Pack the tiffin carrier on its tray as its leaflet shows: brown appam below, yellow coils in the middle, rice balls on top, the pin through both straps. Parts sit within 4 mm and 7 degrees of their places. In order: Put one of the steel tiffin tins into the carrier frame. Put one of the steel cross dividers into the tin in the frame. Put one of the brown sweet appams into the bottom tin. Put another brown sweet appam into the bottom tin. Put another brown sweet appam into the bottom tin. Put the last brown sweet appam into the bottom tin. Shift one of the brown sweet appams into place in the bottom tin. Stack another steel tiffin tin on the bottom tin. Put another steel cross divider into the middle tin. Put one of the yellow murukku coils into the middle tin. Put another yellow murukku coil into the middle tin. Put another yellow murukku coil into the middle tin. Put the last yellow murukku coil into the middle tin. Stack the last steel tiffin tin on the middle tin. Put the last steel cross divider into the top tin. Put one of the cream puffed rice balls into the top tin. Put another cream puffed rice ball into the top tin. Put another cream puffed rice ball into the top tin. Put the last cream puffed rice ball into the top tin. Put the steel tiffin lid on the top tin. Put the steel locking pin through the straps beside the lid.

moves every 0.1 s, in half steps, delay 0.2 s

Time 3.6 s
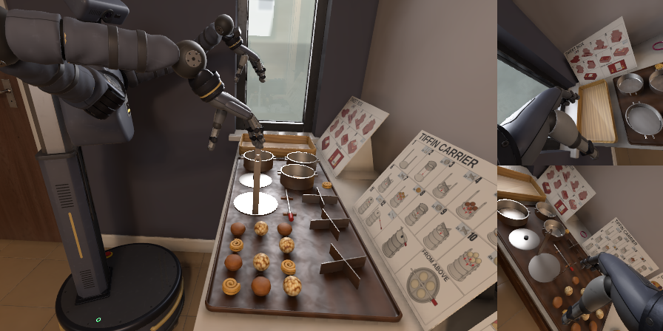C523 R492556407500600500594500535096t515488623i521606624m504606625r487607622l472604602e397500364 L502530537500600500406500465096t515512623i521394624m504394625r487393622l472396602e427512583

hold
B495500500
B484500500
B468500500
B455500499
B446500499
B443500499
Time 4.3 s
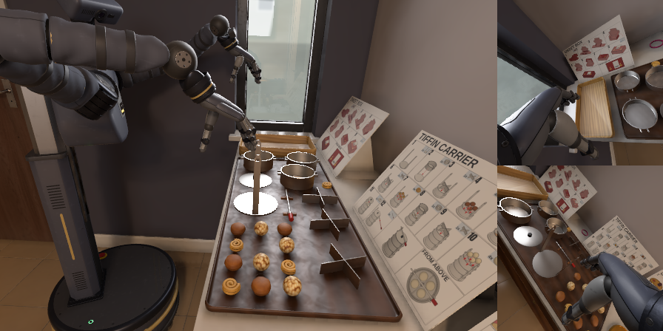C523 R481557403499600500594500535096t515488623i521606624m504606625r487607622l472604602e386500359 L492530533499600500406499465096t515512623i521394624m504394625r487393622l472396602e416512579

B446500499
B455500499
B467500500
B482500500
B495500497
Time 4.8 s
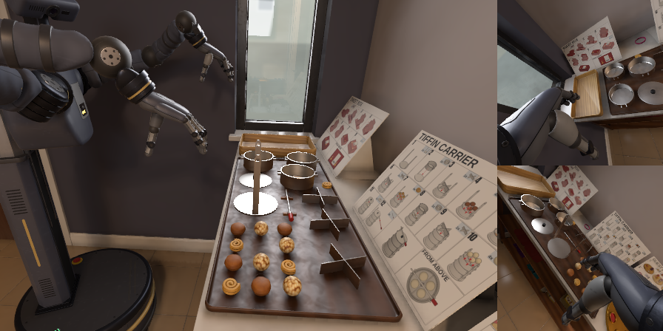C523 R455556393500600500594499534096t515488623i521606624m504606625r487607622l472604602e362500350 L466529523500600500406500466096t515512623i521394624m504394625r487393622l472396602e392512570

B501500490
B501500479
B500500467
R493498494 B500500457
L495496493 B500500448
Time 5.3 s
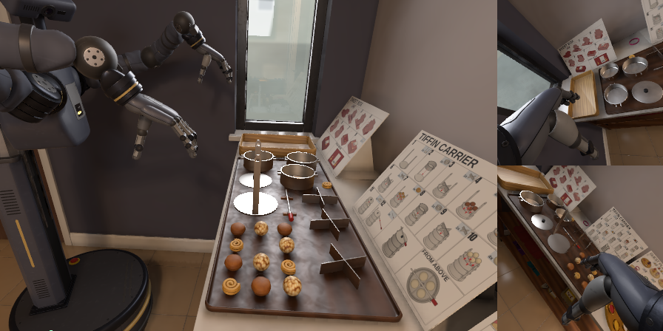C523 R451556386500600500596500529096t515488623i521606624m504606625r487607622l472604602e354500348 L469530516500600500404500471096t515512623i521394624m504394625r487393622l472396602e396512566

R499500498 L501500497 B500500441
B500500434
L502500499 B500500429
B500500424
B500500421
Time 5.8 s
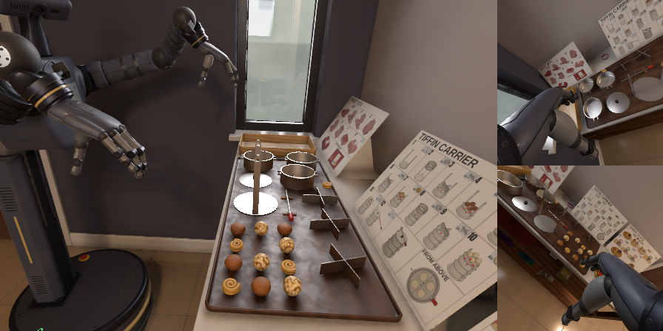C523 R427556359500600500600500507096t515488623i521606624m504606625r487607622l472604602e325500345 L475530482500600500400500493096t515512623i521394624m504394625r487393622l472396602e416512547

R499500498 B500500419
L499500501 B500500420
B500500421
B500500424
B500500428
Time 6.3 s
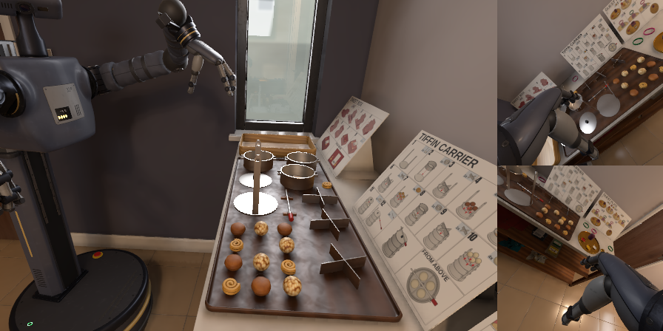C523 R390556334500600500597500477096t515488623i521606624m504606625r487607622l472604602e287500350 L471530437500600500403500523096t515512623i521394624m504394625r487393622l472396602e434512517

B500500434
B500500441
B500500449
L501500503 B500500458
R504500502 B500500468
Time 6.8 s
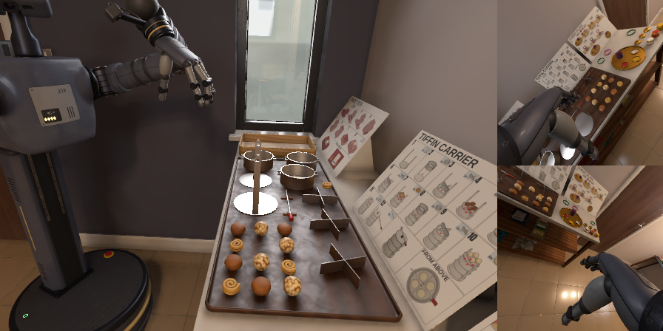C523 R355556322500600500589500455096t515488623i521606624m504606625r487607622l472604602e260500363 L458530403500600500411500545096t515512623i521394624m504394625r487393622l472396602e441512489

L503500503 B500500478
B500500489
R503498503 L503500503 B503500500
B512500510
B525501519
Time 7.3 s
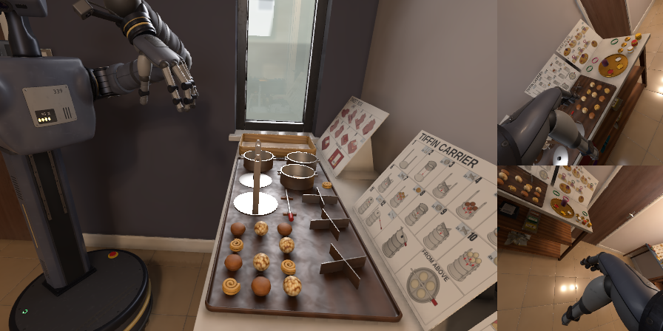C523 R345556320500600500586500449096t515488623i521606624m504606625r487607622l472604602e253500367 L453529394500600500414500551096t515512623i521394624m504394625r487393622l472396602e442512481

R508502496 B538501528
R512504496 B548502534
L509506499 B556502540
B561502544
B564503546
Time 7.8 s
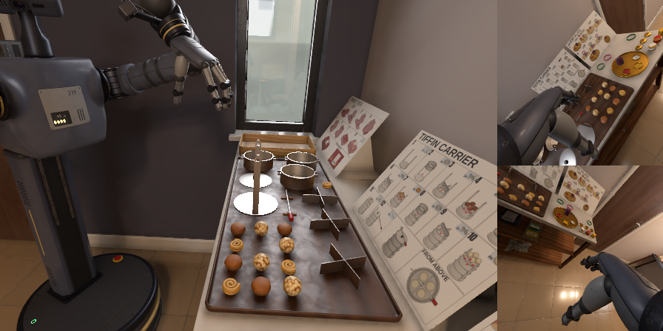C523 R380556314500600500591500458096t515488623i521606624m504606625r487607622l472604602e283500350 L480530399500600500409500542096t515512623i521394624m504394625r487393622l472396602e459512485

R502498501 B565503548
L503500502 B564503546
R502500501 B559502541
B552502537
B542502531
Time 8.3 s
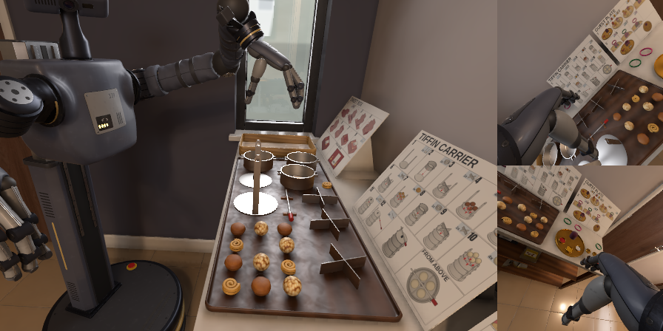C523 R438557311500600500597500474096t515488623i521606624m504606625r487607622l472604602e335500329 L522530412500600500403500526096t515512623i521394624m504394625r487393622l472396602e486512493

L492496501 B532501523
B520501512
R490498500 L491496498
hold
hold
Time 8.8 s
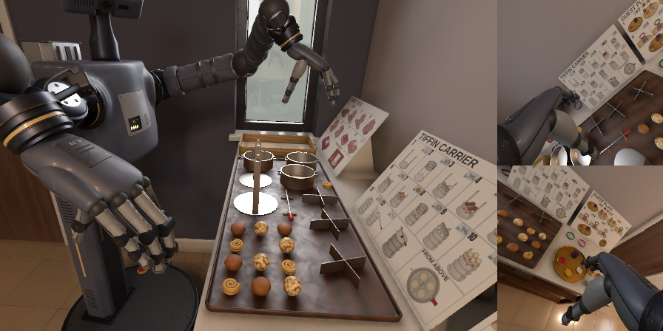C523 R462557312499600500598501481096t515488623i521606624m504606625r487607622l472604602e358500324 L539530419499600500402499519096t515512623i521394624m504394625r487393622l472396602e497512497

hold
hold
R506500499
hold
hold
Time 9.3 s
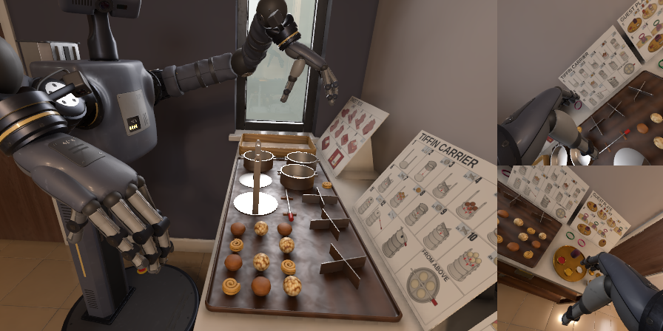C523 R461556312500600500598500481096t515488623i521606624m504606625r487607622l472604602e358500324 L538530419500600500402500519096t515512623i521394624m504394625r487393622l472396602e496512497

hold
hold
B500500500 E503500
E521501
E552503
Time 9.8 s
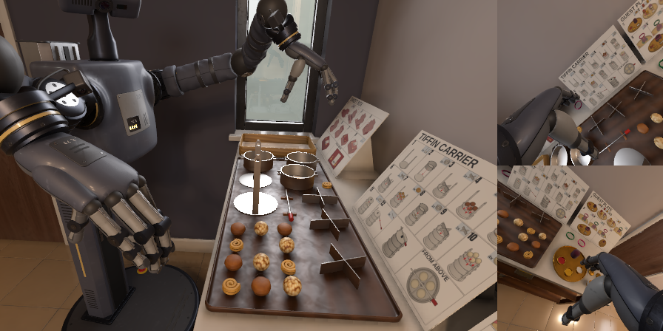C523 R461556312500600500598500481096t515488623i521606624m504606625r487607622l472604602e358500324 L537530419500600500402500518096t515512623i521394624m504394625r487393622l472396602e496512497

E586505
E610506
E618507
E606506
E577505
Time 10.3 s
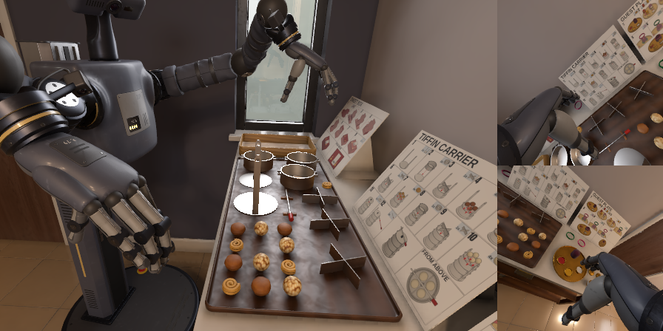C523 R461556312500600500598500481096t515488623i521606624m504606625r487607622l472604602e358500324 L537530419500600500402500518096t515512623i521394624m504394625r487393622l472396602e496512497

hold
hold
hold
hold
hold
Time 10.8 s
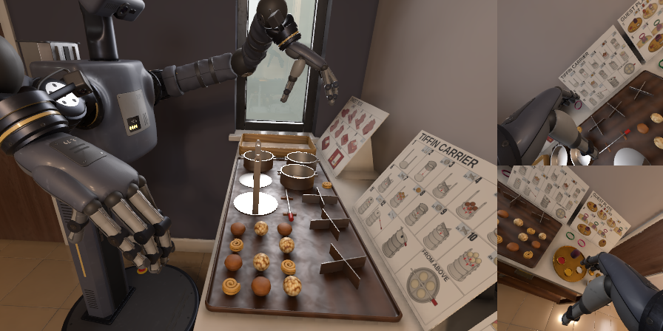C523 R461556312500600500598500481096t515488623i521606624m504606625r487607622l472604602e358500324 L537530419500600500402500519096t515512623i521394624m504394625r487393622l472396602e496512497

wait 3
Li501500500r500508501l500501501
Li502500500m501500500r500538496l502520507
Li502500500m502500500r502562471l505552498
Lr502552450l507561471
Lr503524452l505539452
Ll502512465
